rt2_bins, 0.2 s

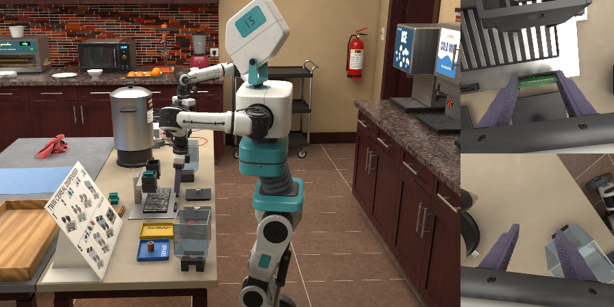R 470 -350 1008, 0 0 -100, -79 61 0, 62. L 425 -16 849, 13 -6 -99, 20 -98 8, 63. Base. Camera -143 2013 1713, 15 -93 -32, -99 -16 0

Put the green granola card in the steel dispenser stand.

0 128 128 128 128 128 128 132 128 127 125 137 130 128 143 128 128 128
